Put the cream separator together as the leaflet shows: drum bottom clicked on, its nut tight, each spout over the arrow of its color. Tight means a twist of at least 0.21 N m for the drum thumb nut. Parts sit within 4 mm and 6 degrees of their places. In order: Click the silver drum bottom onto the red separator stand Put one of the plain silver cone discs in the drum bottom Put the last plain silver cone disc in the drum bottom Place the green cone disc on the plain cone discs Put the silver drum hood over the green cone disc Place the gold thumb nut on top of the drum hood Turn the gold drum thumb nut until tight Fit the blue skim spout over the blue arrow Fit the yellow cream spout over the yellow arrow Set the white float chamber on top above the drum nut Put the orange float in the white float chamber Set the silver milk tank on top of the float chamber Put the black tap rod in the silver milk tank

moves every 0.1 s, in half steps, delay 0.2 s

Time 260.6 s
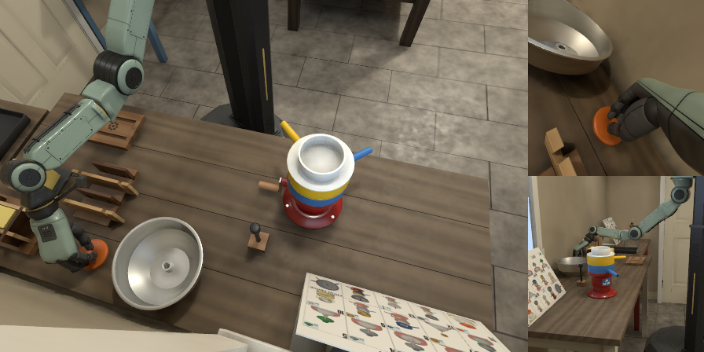C563 R366700305499600501521501402007t520543649i531567650m509571650r487550568e395644410

R522402505500498500500t501508497m499495498
R535402508t501509497i499496498
R549408510502498499500t501510497i499495498m499494498
R561414513
R572422517503496500500
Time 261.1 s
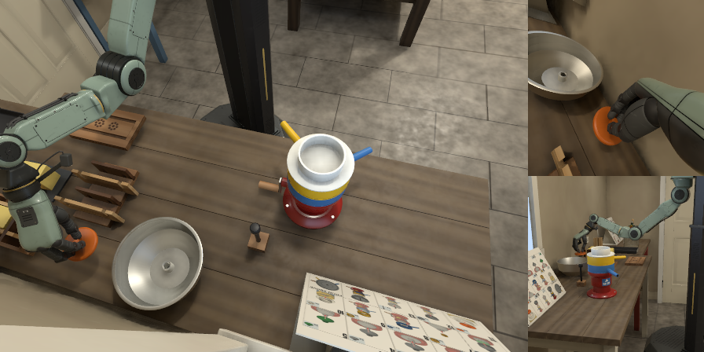C563 R373676307499600500522500402006t520544648i531567650m508570650r486552567e396644409

R579432519503494500500
R586442518
R593448521502496499500
R596454521502494499500
R599462521502494499500
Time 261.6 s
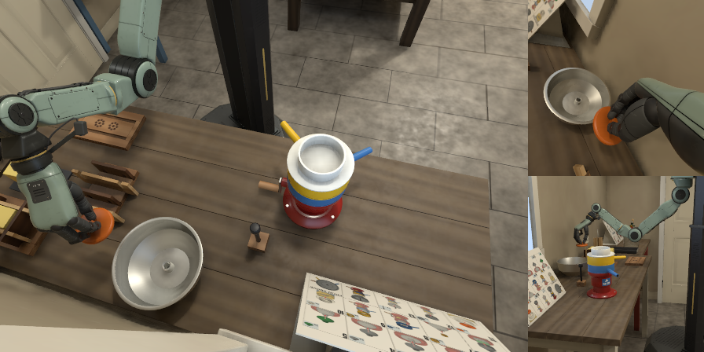C563 R394656311498600500525500403006t520544648i531567649m507570650r486552567e404646408

R601468522503494498500
R603472523503492498500
R603476523502492499500
R603478523500492500500
R603478523502494499500t500510497m500494497
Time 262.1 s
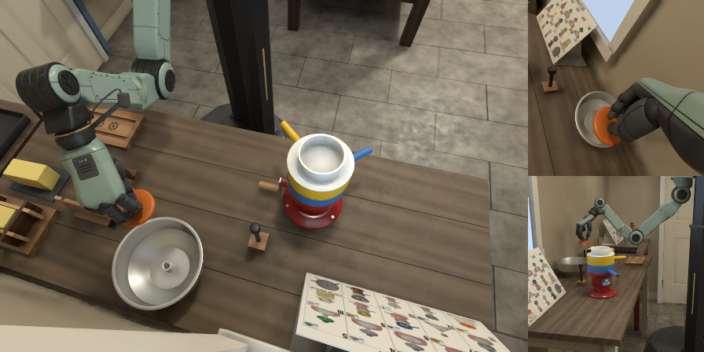C563 R421647318499600500531501405006t520544648i531567649m507570650r486552567e416648406

R603478523502494499500
R603478523500492500500
R603478523500492500500
R601478522502494499500
R600478523502494499500
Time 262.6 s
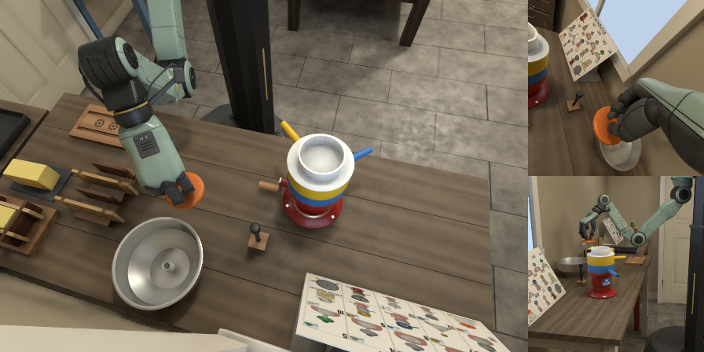C563 R450641324498600500537501407005t520544648i531567649m508570649r486552567e431648406

R603478523500492500500
R603478523502492499500
R601478524502494499500
R603478523499494498500
R601478522499494498500t499508498i499497499m500495498
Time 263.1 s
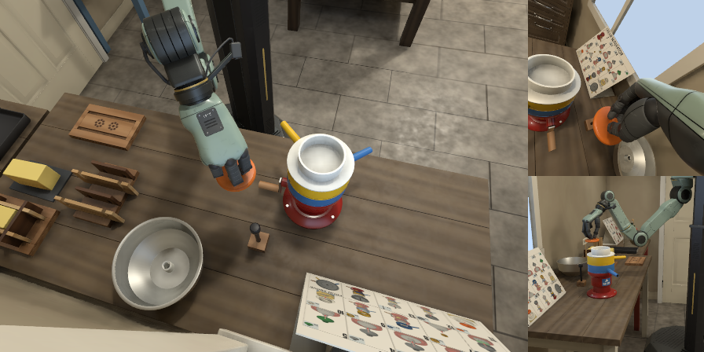C563 R478635330499600501543501410005t520544648i531567649m508570649r486552567e447646405

R600478523500494500500t499509497i499496499
R601478524500496500500t499506498i499498499m500496498
R600482523500496500500
R593490521499496498500t499507498
R582504519499496498500t499506498
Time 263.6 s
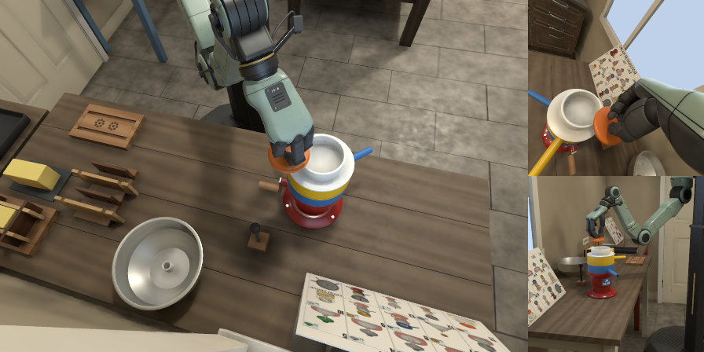C563 R507629337498600501547501412006t519543648i530567649m508570649r486552567e464640406

R551520513t500508498m500495498
R523530507t500506498
R507522502
hold
Ri500498500
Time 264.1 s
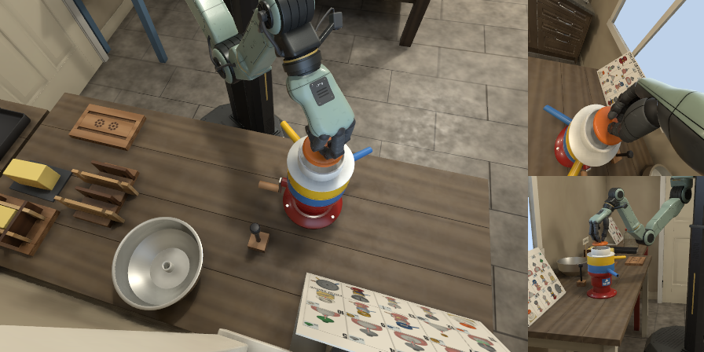C563 R522633340498600501549501413006t519543648i530567649m508570649r486552567e473639411

R498500501
hold
hold
R497508502499500498500
R497516505496500495500
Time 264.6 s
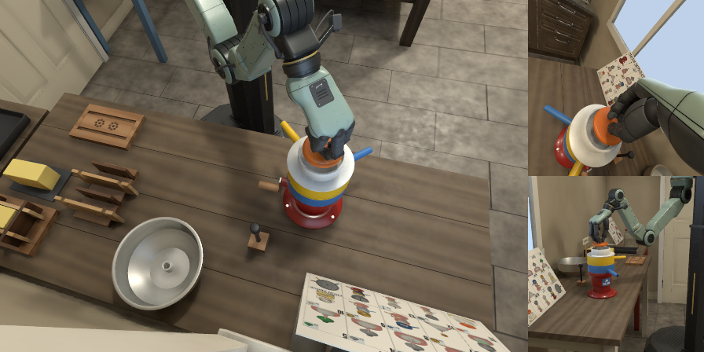C563 R522633340499600500549501413006t519543648i531567650m508570649r486552567e473640411

R498520504
R498522501
R500522500
R500522500
R500522500
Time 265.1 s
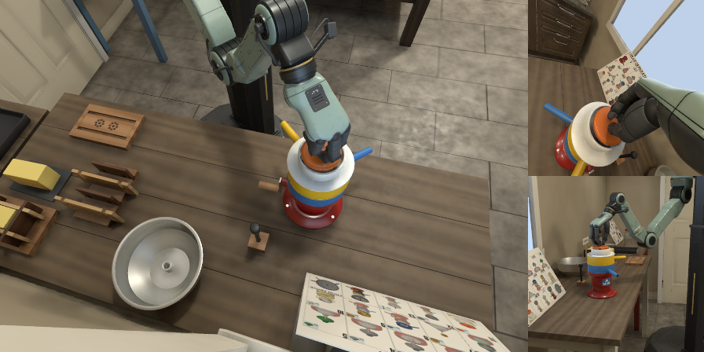C563 R522638341501600499549498413006t519543648i531567650m508570649r486552567e471644414

R500520500
R500520500
R501518502
R501512502
hold
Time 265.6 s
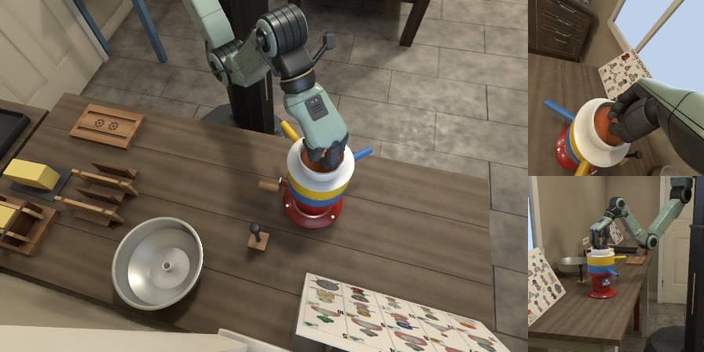C563 R522644340501600499549498413006t519543648i531567650m508570649r486552567e470647416

hold
Rt500505499m500496499
Rt500502500i500499500m500499500
Rt500499500i500501500m500501500
hold
Rt500499500i500501500m500501500
Rt500499500i500502500m500501500
Rt500497500i500504500m500503500
Rt500492500i500510500m500508500r500498504
Rt500491500m500507500r500498506
Rt500492500i500505500m500503500r500499506
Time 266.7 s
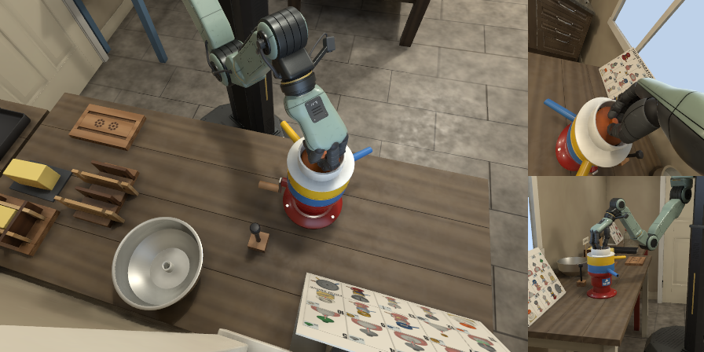C563 R522645341501600499549498413011t519541648i531570650m508573650r486552567e469648417

Rt501495500m501500500r500499507
Rt501500500r500499506
R498496501t500502500r500499505
R498482501t500503500r500499502
R497466500
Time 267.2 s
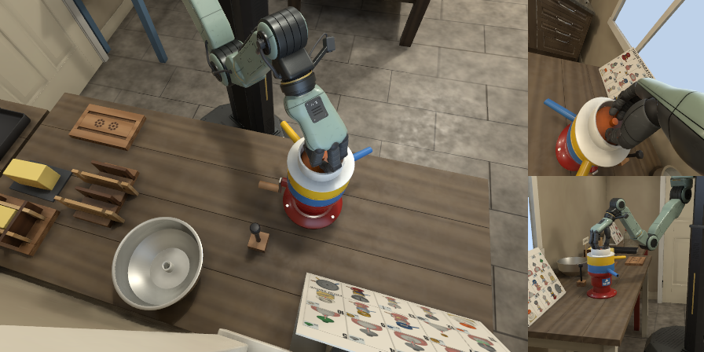C563 R522645341501600499549498413028t520531648i531578650m508578650r487549577e469648417

R489454493
R476454489500502500500
R449474477500506500500
R423498464500508500500
R410516457500510500500
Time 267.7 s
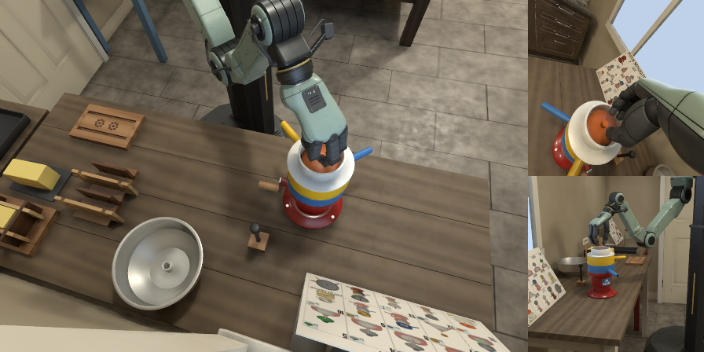C563 R519636339501600498549498413025t520534648i531578650m509578650r487548579e470643413

R407524457500512500500
R408528458500514500500
R408528458500514500500
R407528457500514500500
R408530458500516500500
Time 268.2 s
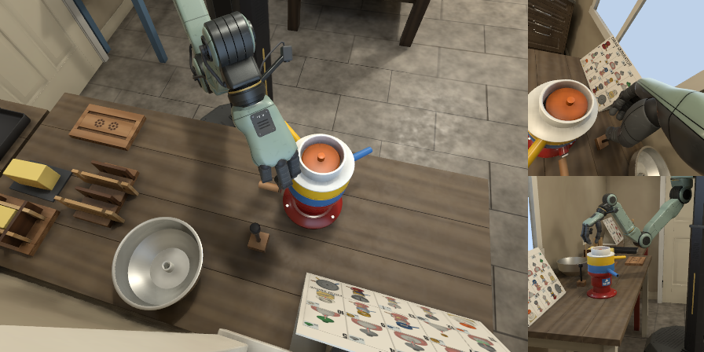C563 R496639328501600498539498408025t520534648i531578650m509578650r487548579e457646409

R408530458498516501500
R408528458498516501500
R408526458498516501500
R408528458498516501500
R408530458500516500500
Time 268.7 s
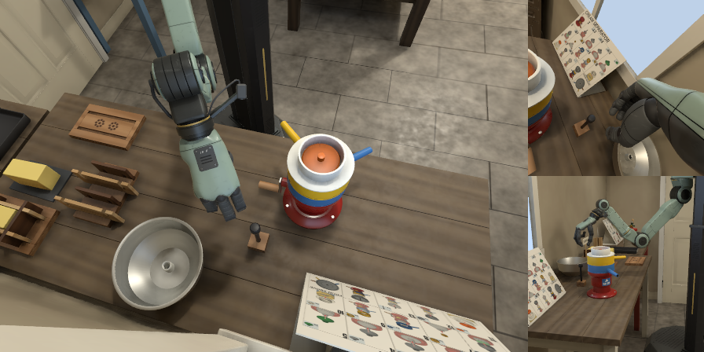C563 R470647316501600498526498403025t520534648i531578650m509578650r487548579e444649407

R408530458500516500500
R411532458498514501500
R412536457498514501500
R415542460498512501500
R419550462498510501500
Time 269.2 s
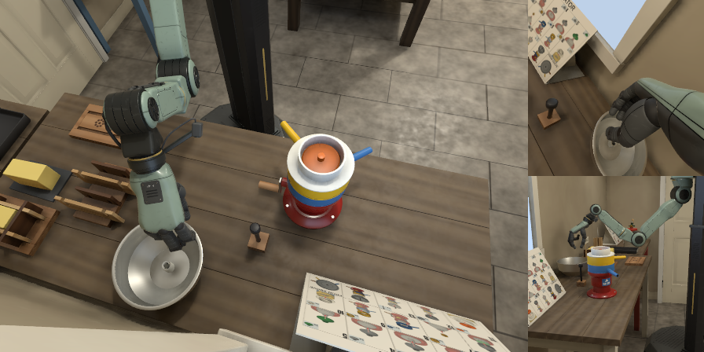C563 R444656305501600499511499401025t520534648i531578650m509578650r487548579e433648405

R431562468498508501500
R447568475498506501500
R469558486
R488542494496502501500
R499522498
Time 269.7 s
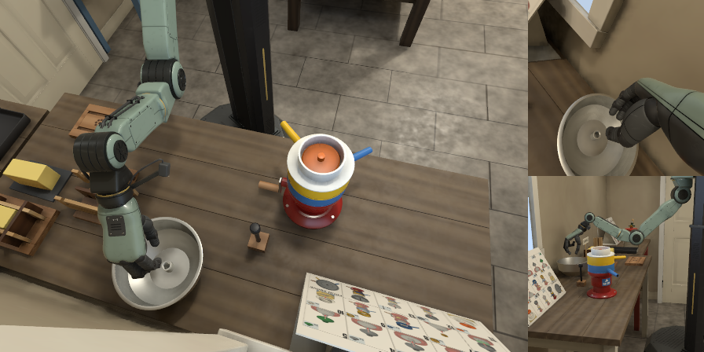C563 R424671295501600499502499400025t520534648i531578650m509578650r487548579e424647405

hold
hold
hold
R500514500t500497500i500503500m500502500
R500528500t500494500i500506500m500506500
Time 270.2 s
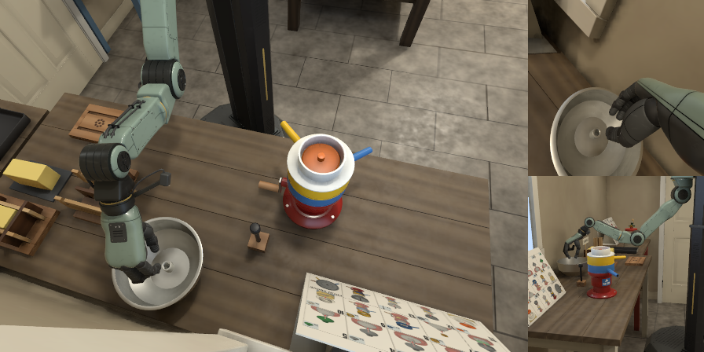C563 R422677294500600498501498400025t520534648i531578650m509578650r487548579e424649407

R501546502t500491500i500509500m500509500
R500558500
R500564500
R500562500500500500500
R500554503
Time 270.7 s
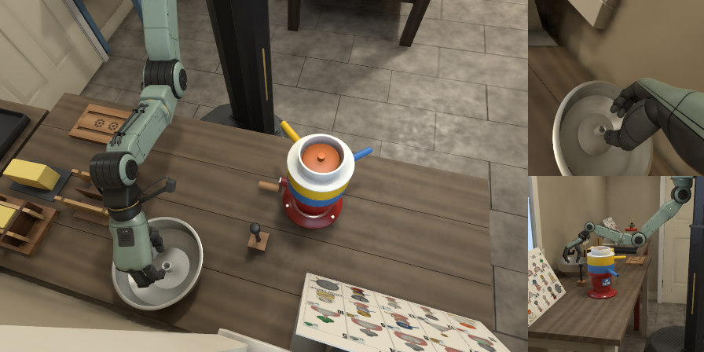C563 R422687294500600498501498400041t519526648i531586650m509587650r487548579e424651409

R501540502
R500530500
R500524500
R498514501
hold
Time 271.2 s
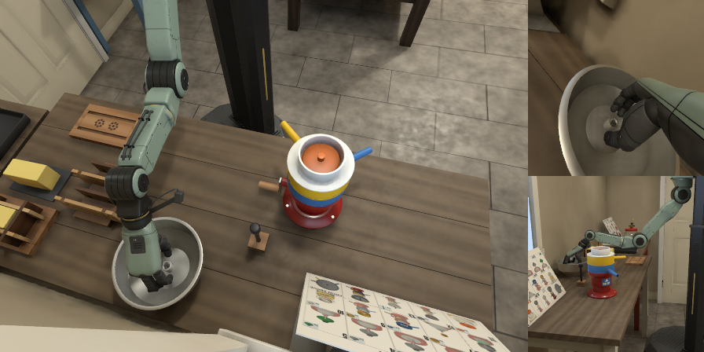C563 R422700294500600498502498400043t519525648i531587650m509588650r487548579e424653411

R500500500
hold
Rt500502500i500499500m500499500
Rt500505500i500495500m500495500
hold
Rt500504500i500495500m500495500
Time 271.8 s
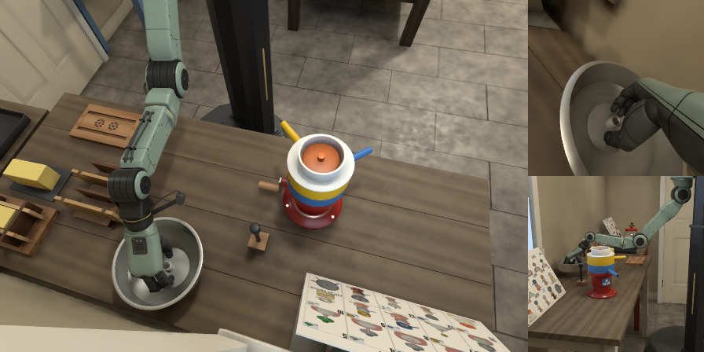C563 R422702294500600498501498400042t520526648i531587650m509587650r487548579e424653411

Rt500503500i500495500m500495500
Rt500503500i500496500m500495500
Rt500503500i500495500m500495500
Rt500503500i500495500m500495500
Rt500503500i500495500m500495500
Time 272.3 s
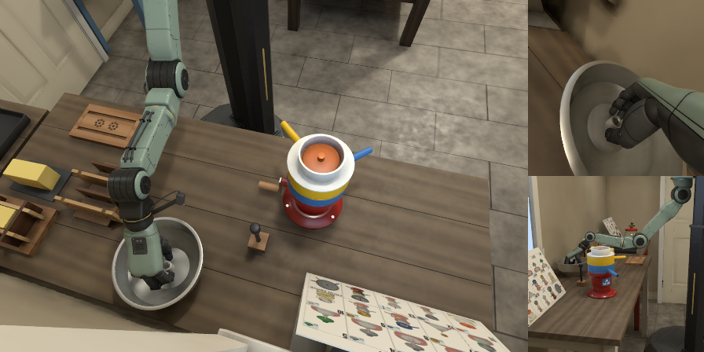C563 R422702294500600498501498400027t520532648i531578650m509578650r487548579e424653411

Rt500504500i500495500m500495500
Rt500504500i500495500m499500500
Rt500501500i500499500m499499500
Rt500509497i499496498m499494497r500500499
Rt501517495i498492497m500490496r500500496
hold
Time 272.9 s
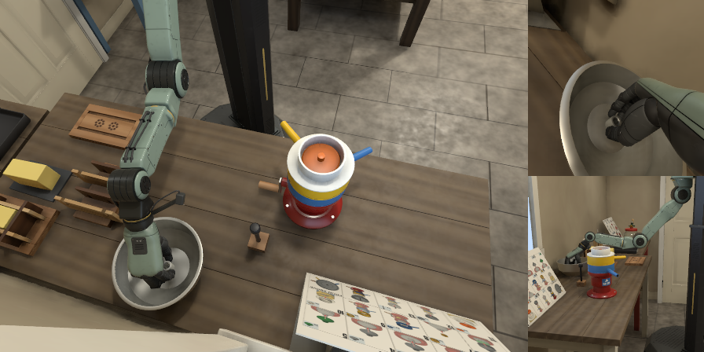C563 R422702294500600498501498400019t520535649i531573650m508574650r487548579e424653411

Rt501516495i498491497r500500496
Rr500500497
Rr500500497
Rr500501497
hold
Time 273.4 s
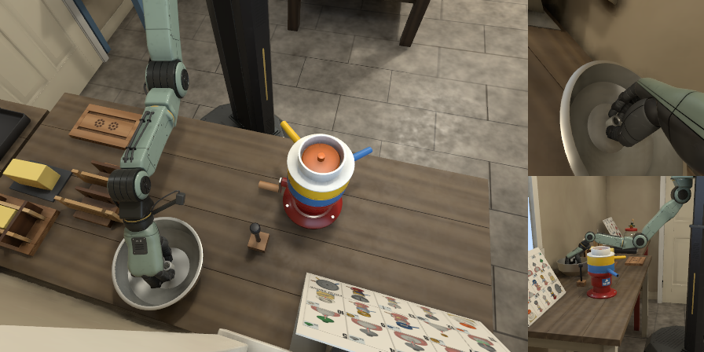C563 R422702294500600498501498400017t520537648i530572650m508573650r487548573e424653411

R500492500r500501497e500494500
R500482500e500482500
R500468500t501517495m499491496r500501498e500470500
R500454500t502520494i499490497m499489496r500501498e500460500
R500442500t502522493i498489496m499488495r500502499e500456497
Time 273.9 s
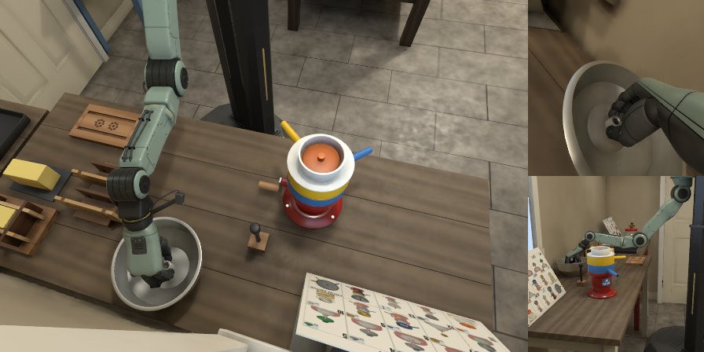C563 R422700294500600498501498400017t520537648i530572650m508573650r487550569e424652411

R500438500t502524493i498488496e500456497
R498444501t502523492e500458497
R498452501e500458500
R500454500e500458500
R501456502e502458499
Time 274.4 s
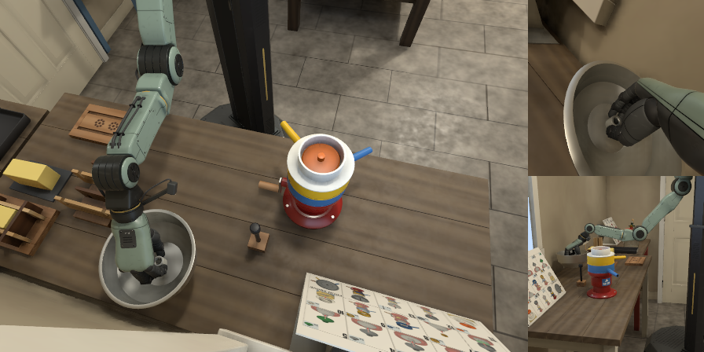C563 R422686294500600498501498400016t520537648i531572650m507572650r487552568e424640411

R501454502e500458500
R500452500e500458500
R500456500e499458498
R498458501e500458500
R500454503e500458500
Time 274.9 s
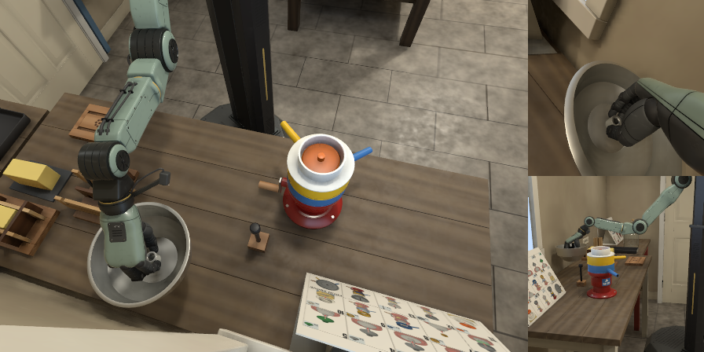C563 R422675294500600498501498400016t520537648i531572650m507572650r487552568e424629411

R501452502e500458500
R501452502e502458499
R500454500e499458498
R498456501e499458498
R498462501e500460500
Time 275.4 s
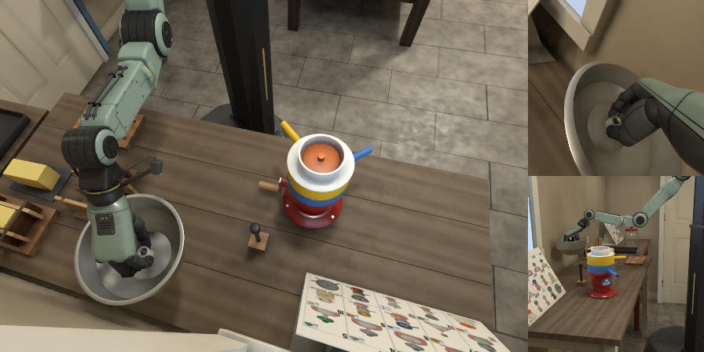C563 R422663294500600498501498400016t520537648i531572650m507572650r487552568e424617411

R501472502e500464500
R501484502
hold
hold
hold
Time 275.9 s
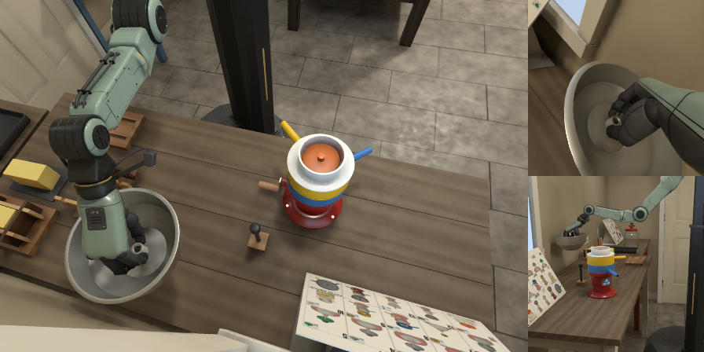C563 R422657294500600498501498400016t520537648i531572650m507572650r487552568e424608411

hold
R500492503
R507480505
R516466508500498500500
R539456517500496500500t501522492i498487495m500488494
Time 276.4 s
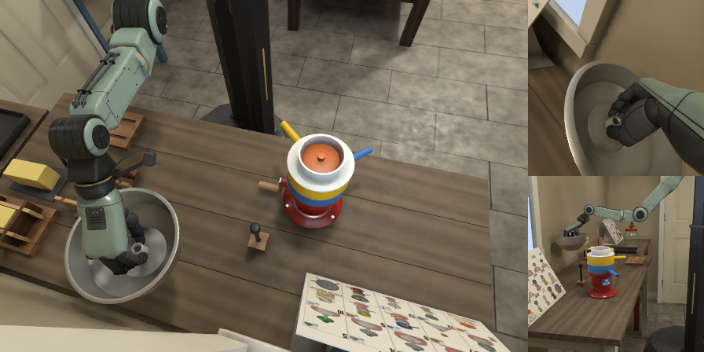C563 R422656294500600498501498400016t520537648i531572650m507572650r487552568e424608411

R562456530500494500500
R580462539500492500500
R586466541500490500500
R590470543501486502500
R590472543503486500500
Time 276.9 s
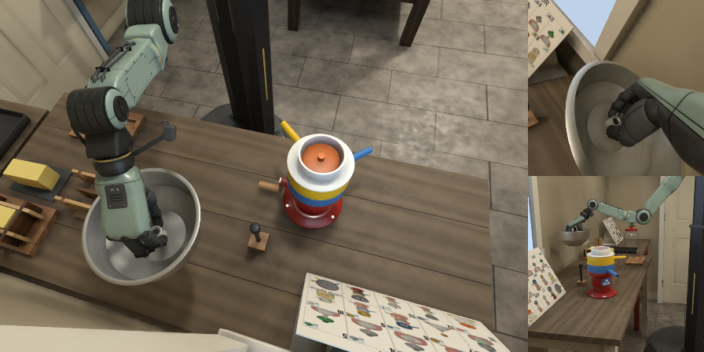C563 R437647301500600497507497400016t519537648i531571649m508572650r487552568e429612415

R591472540502486499500
R591472540502484499500
R590472543502484499500
R590472543500484500500
R590472543500484500500
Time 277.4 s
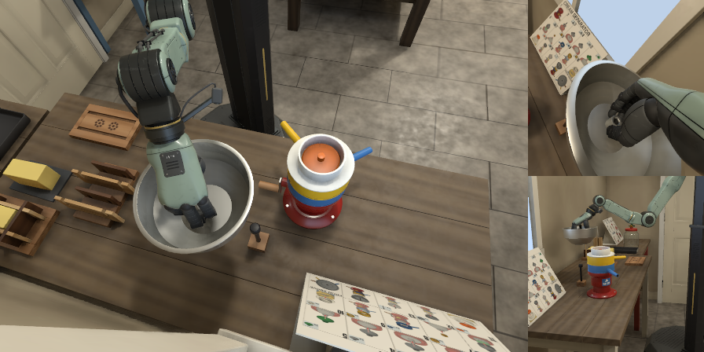C563 R462640312500600498520498402015t519537648i531571649m508572650r487552568e438616421

R590474543502484499500
R589474542502484499500
R589472542502484499500
R589472542500484500500
R589472542500486500500
